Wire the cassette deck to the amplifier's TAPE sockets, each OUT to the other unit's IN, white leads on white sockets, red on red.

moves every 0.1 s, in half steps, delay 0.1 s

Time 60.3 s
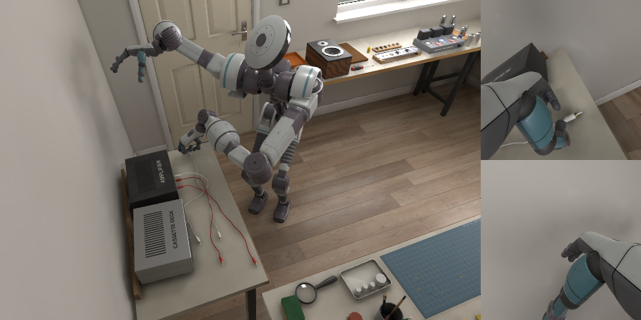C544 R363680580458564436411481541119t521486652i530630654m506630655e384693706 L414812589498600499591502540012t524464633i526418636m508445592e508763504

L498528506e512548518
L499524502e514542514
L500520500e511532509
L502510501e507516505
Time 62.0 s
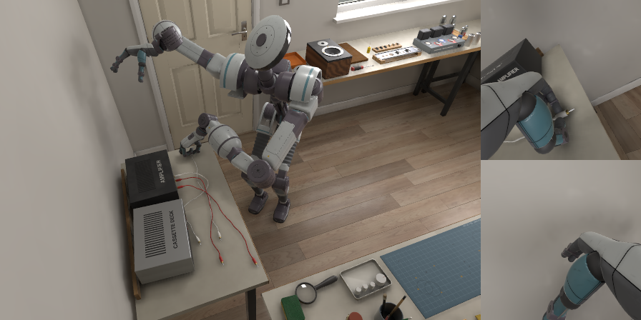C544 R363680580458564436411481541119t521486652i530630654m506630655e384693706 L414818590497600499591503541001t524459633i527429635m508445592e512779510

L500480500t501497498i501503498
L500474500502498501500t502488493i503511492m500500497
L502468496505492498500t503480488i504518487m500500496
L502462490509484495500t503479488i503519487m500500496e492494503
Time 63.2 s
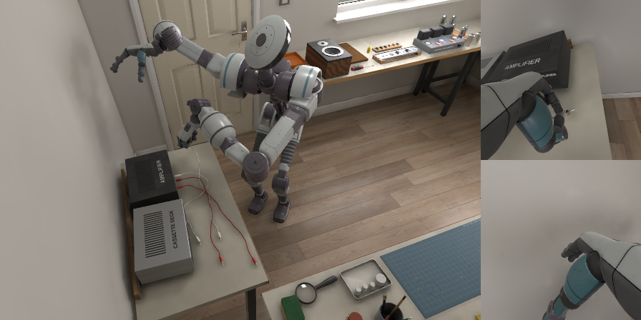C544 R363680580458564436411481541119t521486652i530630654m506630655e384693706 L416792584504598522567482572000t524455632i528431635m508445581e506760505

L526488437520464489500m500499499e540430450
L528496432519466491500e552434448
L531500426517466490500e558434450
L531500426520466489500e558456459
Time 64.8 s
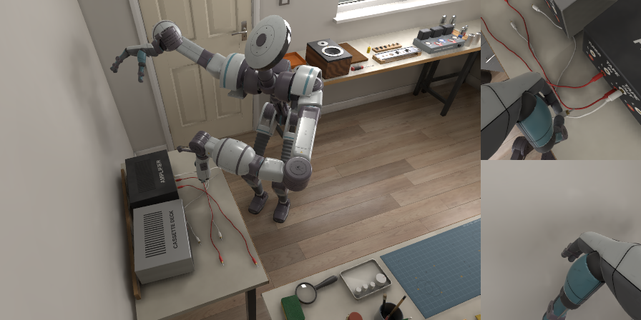C544 R363680580458564436411481541119t521486652i530630654m506630655e384693706 L437798535482573566475432569000t524455632i527431635m508444579e548749481

L507518488505490498500
hold
hold
hold
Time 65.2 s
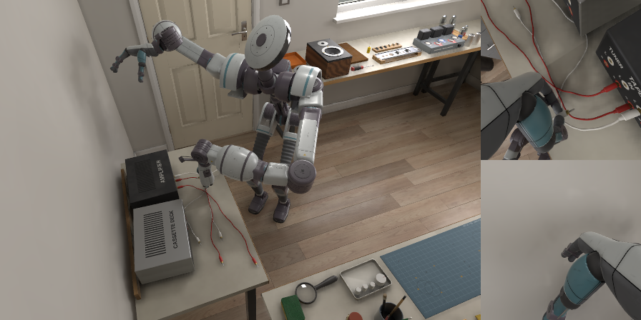C544 R363680580458564436411481541119t521486652i530630654m506630655e384693706 L438802532478570568468429563000t524455632i527431635m508444579e552752481

L500500500
L493500497
L474500489
L449498481499500502500
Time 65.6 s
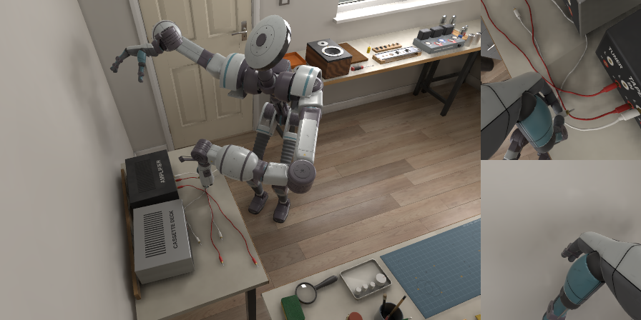C544 R363680580458564436411481541119t521486652i530630654m506630655e384693706 L438802532478571567468430563000t524455632i527431635m508444579e551752481

L428498474497498503500
L418498472496498505500
L426500474e444488514
L440500477498498504500e456488512
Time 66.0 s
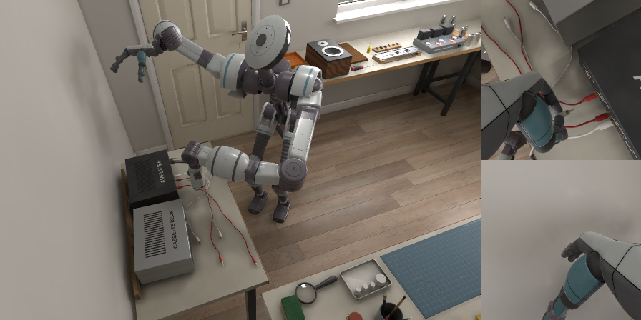C544 R363680580457564436411481541119t521486652i530630654m506630655e384693706 L425801527477571567469430564000t524455632i527431635m508444579e541751484

L459500485
L472500490
L482500492
L485500494t504481491i505522485
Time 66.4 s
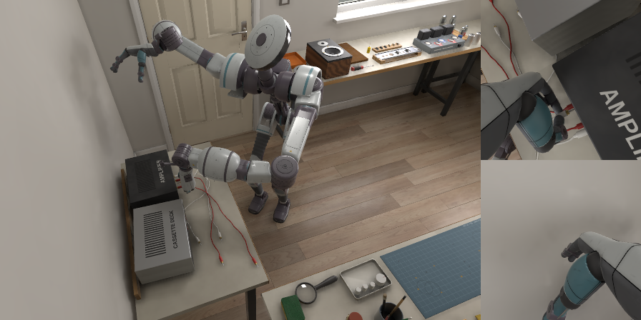C544 R363680580458564436411481541119t521486652i530630654m506630655e384693706 L416801524476571566469430564000t524455632i527431635m508444579e534750486

L487500495
L489500495
hold
hold
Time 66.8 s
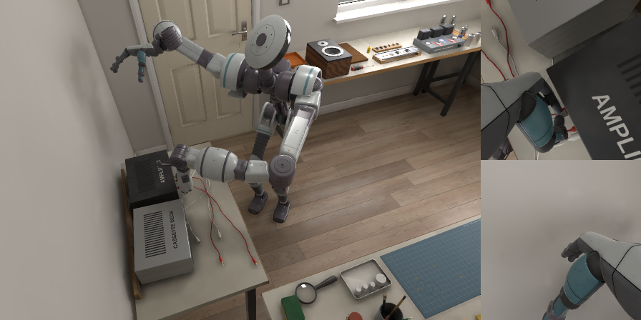C544 R363680580458564436411481541119t521486652i530630654m506630655e384693706 L413801523475571566469430564000t524455632i527431635m508444579e532750487

hold
hold
hold
hold
L494500500499498502500
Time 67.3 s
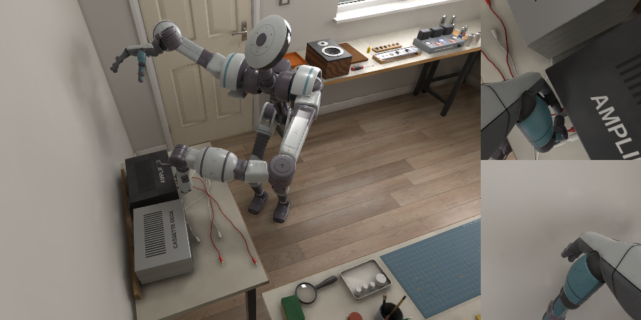C544 R363680580458564436411481541119t521486652i530630654m506630655e384693706 L413801523475571566469430564000t524455632i527431635m508444579e531750487

L488500497
L484500496499498502500
L483500495499496502500
L481500494
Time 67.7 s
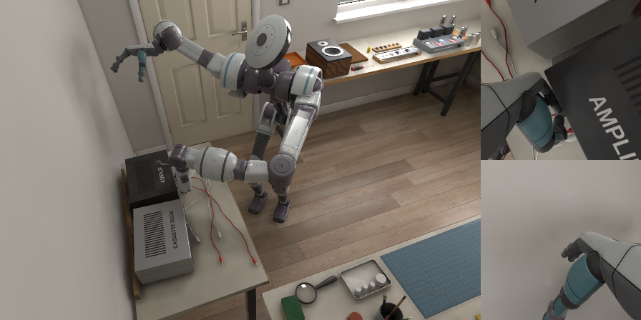C544 R364680580457564436411481541119t521486652i530630654m506630655e384693706 L411801522473571565469430564000t523454632i527431636m508444579e531750487

L480500496500498500500
L482500497500498500500
L482500497t505480488i505521486
hold
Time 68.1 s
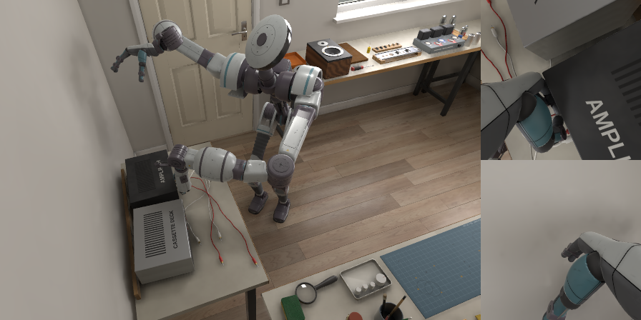C544 R364680580457564436411481541119t521486652i530630654m506630655e384693706 L410801522472571564468430563000t522454632i527431636m508444579e530750488

hold
hold
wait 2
L484500498501498498500
hold
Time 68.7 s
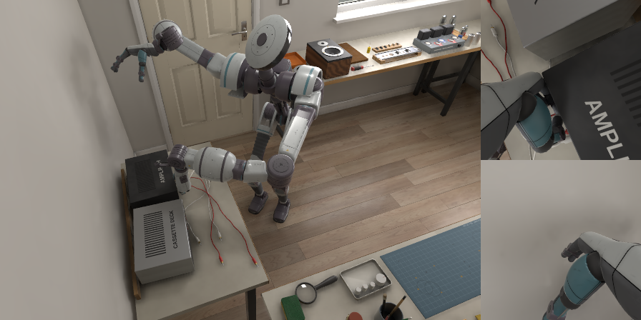C544 R364679580457564436411481541119t521486652i530630654m506630655e384693706 L410801522471571564467430563000t520454632i527431636m508444579e530750488

L489500500
L497500501500504500500
L501500503
L503500503
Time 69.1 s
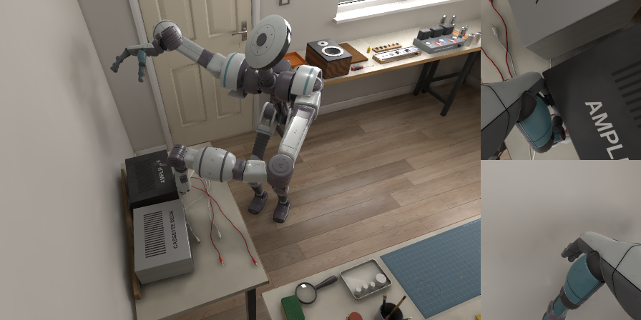C544 R363680580457564436411481541119t521486652i530630654m506630655e384693706 L410801522471571564467430563000t521454632i527431636m508444579e530750488

L503500503501504498500
hold
hold
hold
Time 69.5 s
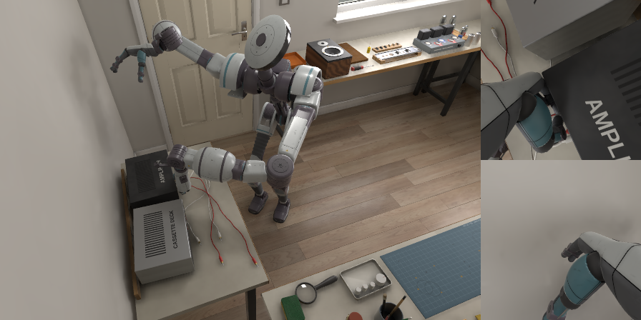C544 R363680580458564436411481541119t521486652i530630654m506630655e384693706 L410801522473571565467430563000t522454632i527431636m508444579e530750488

Ri499500500m500492500
Ri496500500m500468494
Ri493500499m501439471
Ri493500499m502438446
Rm502463453
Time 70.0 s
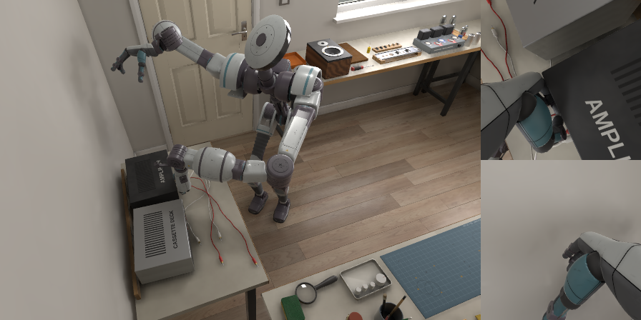C544 R363680580458564436411481541096t521486652i524629653m506578635e384693706 L410801522473571565467430563000t522454632i527431635m508444579e530750488

hold
Rm501497491
Rm501499494
hold
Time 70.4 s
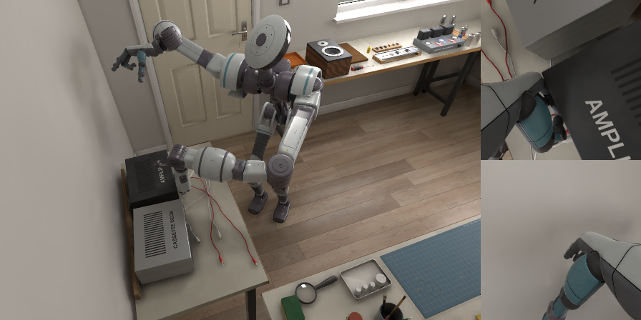C544 R363680580458564436411481541085t521486652i521629653m508554597e384693706 L410801522473571565467430563000t522454632i527431635m508444579e530750488

hold
Rm500500499
Lt504480488
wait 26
Lt503480489
hold
hold
hold
hold
hold
hold
hold
hold
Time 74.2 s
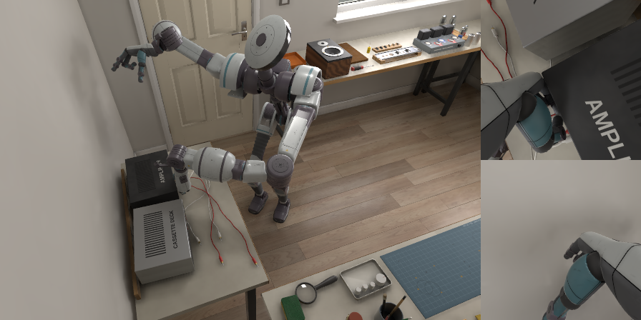C544 R363680580458564436411481541085t521486652i521629653m509554593e384693706 L410801522473571565467430563000t521454632i527431636m508444579e530750488

hold
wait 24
Rt500503501i500490502 L501500503t501490495i502512494
Rt500507501i500486502 Lt501500500i500501500
Rt500509501i500486501 L499498502t500501500i500499500
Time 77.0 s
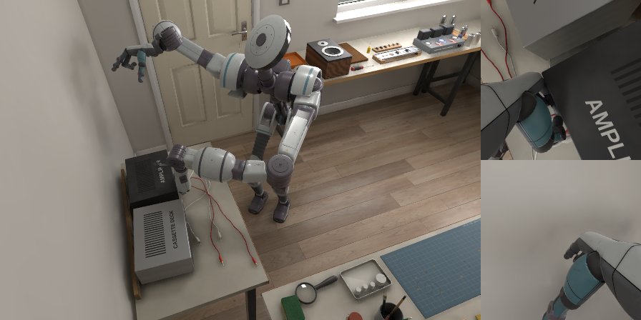C544 R363680580458564436411481541083t521487652i521626653m509554593e384693706 L410801522473571565467430563000t521454632i527431636m508444579e530750488

R501502498t500510500i500489500
R502518486499496493500t500510500i500490500 L499500502t500500499i500499499
R505536467498492484500t500510500i500490496 L502500501t500501500
R510558444496488474500t500511500i501489490 Lt500505500i499496499m500500501
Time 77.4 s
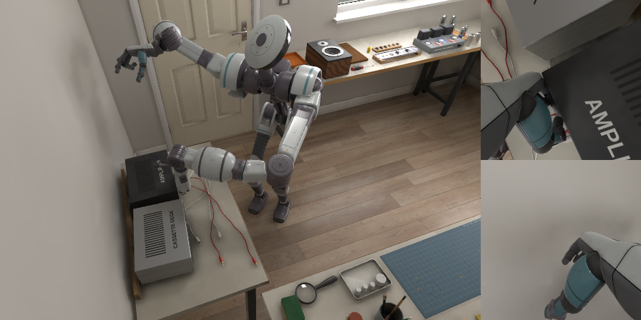C544 R363681579459565436410483540061t522500653i522609654m509554593e384693705 L410801522473571565467430563000t521456632i527429636m508444579e529750488

R516570431496486468500t500510499i502490485 L503498499t502510501i499490500m500501506
R520568430497486471500t500510493i502491485 L507492494t502512503i498486500m500502509
R522556438499488476500t502511486i502492491 L511486489t502507501i499492500m500501509
R526546444498488480500t502510482i501491497 L514484488m500500507
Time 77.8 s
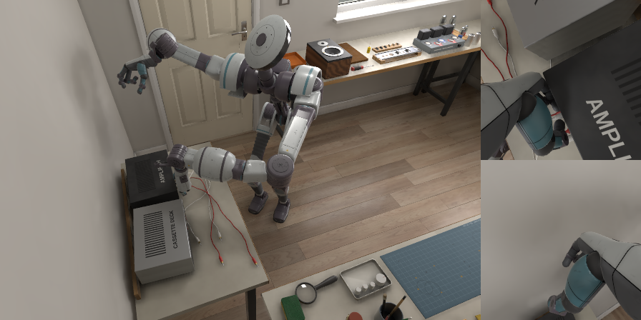C544 R367694566478569431405502532040t522513651i524593639m509554593e375702695 L411801522473571565467430563012t523465633i526419635m508446585e530749487

R521536455499490482500t502508487i501494499e448608400 L513486490t501500499i500501500
R518524466500492489500t500508494i500495500e454618392 L509488493m500500503
R516518472501494492500t500509498i501496500e466594404 L506490496
R515516474500494494500t500508499e482554434 L503490497e506488496
